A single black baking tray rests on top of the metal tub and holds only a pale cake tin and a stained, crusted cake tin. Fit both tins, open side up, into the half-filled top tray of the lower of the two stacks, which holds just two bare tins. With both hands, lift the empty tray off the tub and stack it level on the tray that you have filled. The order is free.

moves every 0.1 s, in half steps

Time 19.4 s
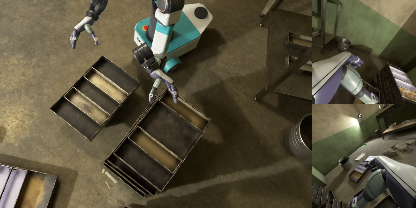C568 R438797443521543412402505479093t515490622i521603619m504605623r487605619l472601598e454823558 L533773363496547412401489498093t515510622i521397619m504395623r487394619l472398598e530822437

hold
L495504502497502496500t500496500i500503501m500504500r500504500l500502501
L486510504496506491500t500493500i500506502m500507500r500507500l500505503
L477518505494510485500t500490500i500509503m500510500r500510500l500507504
L467526507490512481500t500489500i500510503m500511500r500511500l500506503
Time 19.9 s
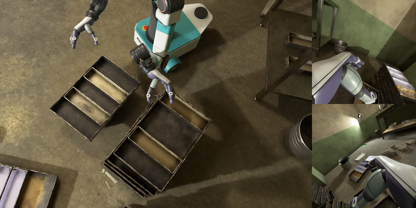C568 R438798443521543412402505479093t515490622i521603619m504605623r487605619l472601598e454823558 L529776363495544410400498504083t515502622i521404621m504403623r488403620l472404601e533824442

L458532509488516475500t500489500i500511502m500511500r500511500l501507503
L456536510488518473500t500489500i500511501m500511500r500511500l501508503
L455538512487518474500t500490500i500511501m500511500r500511500l501509503e574504536
L452538512487520474500t500493500i500510500m500511500r500511500l500510503e578498525
R502498501 L451540514488524475500t500494500i500511500m500512500r500511500l500509502e565496527
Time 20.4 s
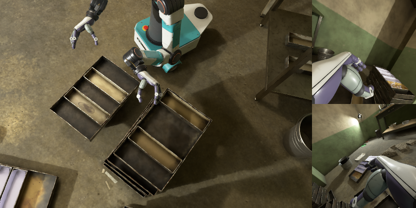C568 R438798443521543412402505479093t515490622i521603619m504605623r487605619l472601598e454823558 L516787366489534407405525520052t515487622i521421623m504420623r488420620l472417606e550826453

L452544517490526476500t500495500i500510500m500512500r500511500l500509502e556496526
L452544517490524476500t500494500i500510500m500511500l500509501e553492520
L451544519490524476500t500493500i500505500m500505500r500506500l500509501e548490513
L452546521492526477500t500492500i500505500m500503500r500504500l500507500
L453552524495528479500t500492500i500502500l500504500
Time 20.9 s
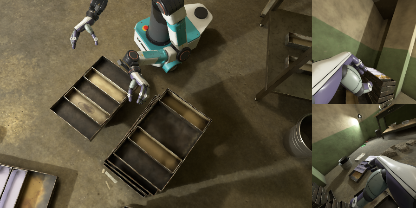C568 R438798443521543412402505479093t515490622i521603619m504605623r487605619l472601598e454823558 L501800372474530408421547538030t515477622i521432623m504432623r488431620l472430608e563824458

L452552526494530481500t500496500
L451554528494530481500i500501500m500501500
L452554529497530480500t500494498i500504499m500502499e534484492
L455556532497530480500t500498500i500501500m500500499e532484488
L456558535499530481500i500499500m500499500e526486489
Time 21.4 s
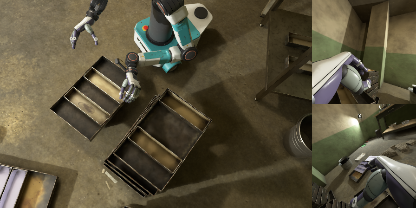C568 R438798443521543412402505479093t515490622i521603619m504605623r487605619l472601598e454823558 L487816381455534418445562556022t515472622i521435623m504434622r488432620l472431608e573820458

L457560536501530482500
L460560540502532483500
L461564542502532483500
L463564542504532484500
L467564543504532484500
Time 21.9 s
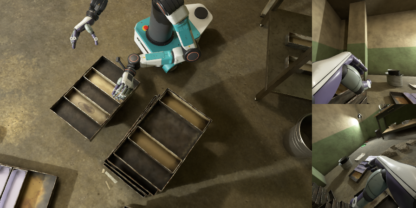C568 R438798443521543412402505479093t515490622i521603619m504605623r487605619l472601598e455823558 L475834393438544435475567569025t515472622i521433623m504432623r488432620l472431608e577817455

R500498500 L470564545504532484500e513490477
L471564548507532483500e508490477
L473564549509530484500e505492482
L474564552510530485500
L475566554512532486500
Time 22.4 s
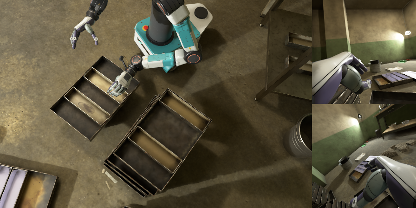C568 R438797443521543412402505479093t515490622i521603619m504605623r487605619l472601598e455823558 L467853407430558458507563577025t515472622i521433623m504432623r488432620l472431608e580815450

L478564556512532486500
L484564558510532485500
L491564559511530483500
L492562560515530485500
L492560560517530486500
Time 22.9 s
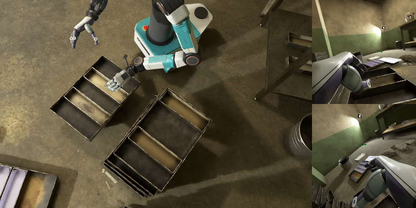C568 R438797443521543412402505479093t515490622i521603619m504605623r487605619l472601598e454823558 L463872425431571487538551577025t515472622i521433623m504432623r488432620l472431608e579815447

L495560559515528485500
L497560560516528484500e487502482
L496558557517528486500
L497552551516524488500
L499540543510520490500
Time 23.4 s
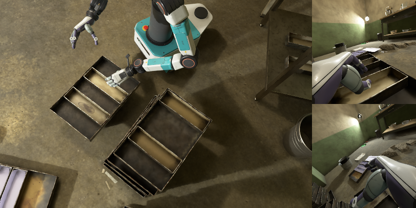C568 R438797443521543412402505479093t515490622i521603619m504605623r487605619l472601598e454823558 L463888442441579514562534571025t515472622i521433623m504432623r488432620l472431608e575816444

L500528530507514492500
L500516516505508496500
L499504506
hold
hold
L501502498
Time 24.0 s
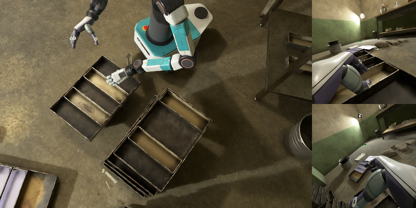C568 R438797443521543412402505479093t515490622i521603619m504605623r487605619l472601598e454823558 L463891445444581519567530568025t515472622i521433623m504432623r488432620l472431608e573816443

L502516501
L501534503t500497500i500502500m500502500r500503500l500503500
L501548503t500496499m500501500
L501556503503500499500t501487496i500507499m500504499r500506500l500505500
L502548501t500497500i500502500m500503500r500503500l500503500
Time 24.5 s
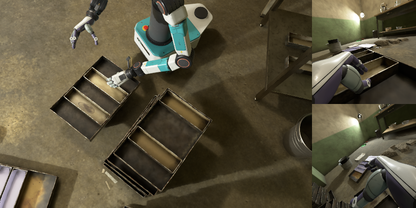C568 R438797443521543412402505479093t515490622i521603619m504605623r487605619l472601598e454823558 L463902446444581520567530568018t516468621i521436623m504434623r488436620l472434608e568819445

L502532501t499498501i500503500m500505500r500503500l500503500
L502516501t500497500i500502500m500501500
L500504500t502480492i499512497m500506498
Lt500501500i500501500m499500500
Li500499500m500500501r500502500
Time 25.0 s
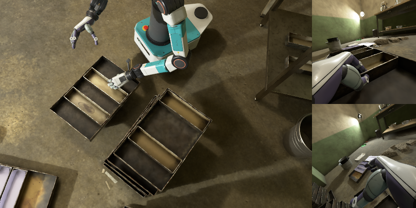C568 R438797443521543412402505479093t515490622i521603619m504605623r487605619l472601598e454823558 L463906446444581520567529569002t516458619i521441622m504440622r488438620l472437608e565820445

Li500499500m500502501r500506500l500503500
L500500500i500499500
Li500496501m500505500r500506500l500503500
Lm500505500r500505500l500503500
Lm500505500l500503500
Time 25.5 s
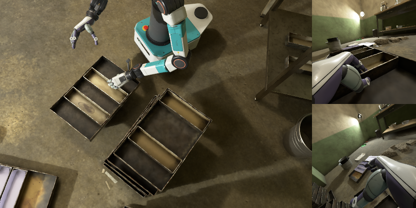C568 R438797443521543412402505479093t515490622i521603619m504605623r487605619l472601598e454823558 L463906446444581520567529568011t515466622i521437623m504444623r488446620l472440608e564820445

Li500499500m500505500l500504500
Lt501491498i500505499m500501499r500499500
Lt503476490i499514497m501505497
Lt505464480i499522493m501509494
Lt504471482m501510495
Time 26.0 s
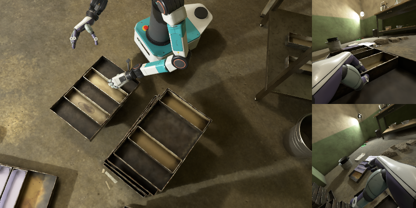C568 R438797443521543412402505479093t515490622i521603619m504605623r487605619l472601598e454823558 L463907446444581520567529568000t516457619i520442622m504447622r488447620l472444607e564820445

Lt503473484i500518493m500512494r500501500l501501500
Lt503473484i499519493m500513494r500503500l501503499
Lt504472483i498520492m501514494
Lt504469480i498522491
Lm503514493
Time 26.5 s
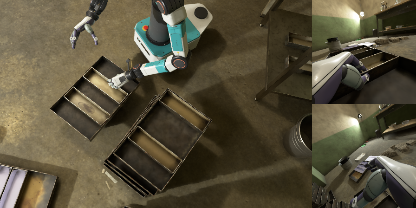C568 R438797443521543412402505479093t515490622i521603619m504605623r487605619l472601598e454823558 L463907446444581520567529568000t520457620i526443622m507448623r488449620l473447606e564820445

Lt500468479
Li495521491
hold
hold
L501496498
hold
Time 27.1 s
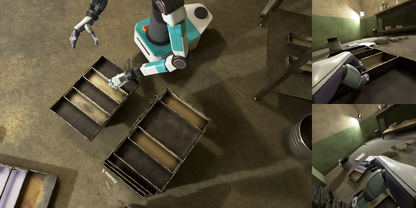C568 R438797443521543412402505479093t515490622i521603619m504605623r487605619l472601598e454823558 L463906446444581520567529568000t518456619i522443622m505448623r488449620l473447606e565820445

L502498501
hold
hold
L500478500
L500456500
L501432498e543482505
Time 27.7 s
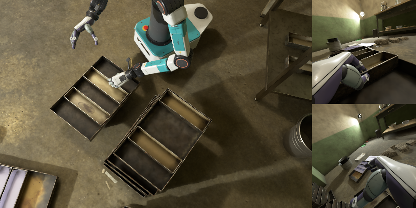C568 R438797443521543412402505479093t515490622i521603619m504605623r487605619l472601598e454823558 L463903446445581520567529569000t518456619i522443622m505448623r488449620l473447606e568819445

L505414496t501469480m501514492e550476493
L512404486e551464469
L521404478497500501500e548454446
L528404470e544444437
L533408468e544436437
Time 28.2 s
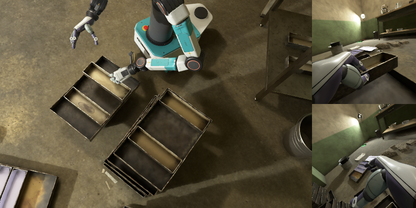C568 R438797443521543412402505479093t515490622i521603619m504605623r487605619l472601598e454823558 L467879442445581519567529568000t518456619i522443622m502449623r488449620l473447606e582808435

L536410463e541430438
L540414460498500504500t500469480m503514491e539424442
L546420454e537416445
L551428448e535406449
L557442442e530400453
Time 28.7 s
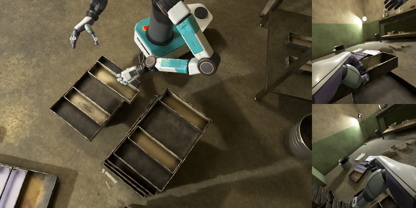C568 R438797443521543412402505479093t515490622i521603619m504605623r487605619l472601598e454823558 L480854429444581519566530568000t518456620i522443622m504449622r488449620l473447606e593784418

L562452438e521396457
L562464436497500501500e510396457
L562474438e483392443
L547484453e461414442
L526492473499500502500t499470481e461450458
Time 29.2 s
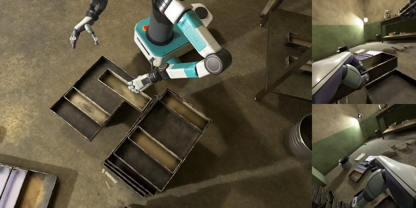C568 R438798443521543412402505479093t515490622i521603619m504605623r487605619l472601598e454823558 L495845414444581519567531568000t518456619i522443622m504449622r488449620l473447606e591755403

L516496484499500502500
L510498490499500502500e504494502
L511496488e539514533
L516492484e567520560
L515494481497502501500e595550605
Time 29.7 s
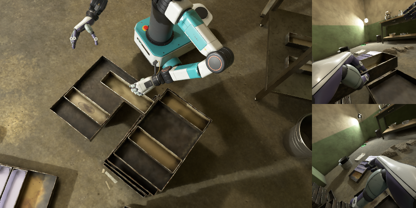C568 R438798443521543412402505479093t515490622i521603619m504605623r487605619l472601598e454823558 L499844409443580519567531568000t518456620i522443622m504449622r488449620l473447606e595754406

L516496484497500501500e599588648
L520504481497496496500e575604662
Re500500500 L520502481498496495500e540608656
L518496485500500500500e511602645
L535490469501504507500
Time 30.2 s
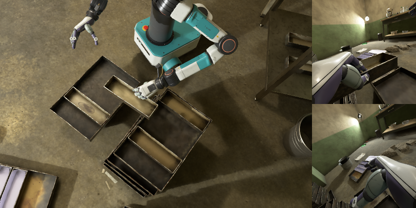C568 R438798443521543412402505479093t515490622i521603619m504605623r487605619l472601598e454823558 L505845404445582517567531568000t518456620i522443622m504449622r488449620l473447606e612780447

L559492446499502506500
L572496432
L574498429
L574498429497502501500t498470481m501515491e488518493
L572498428e485518485
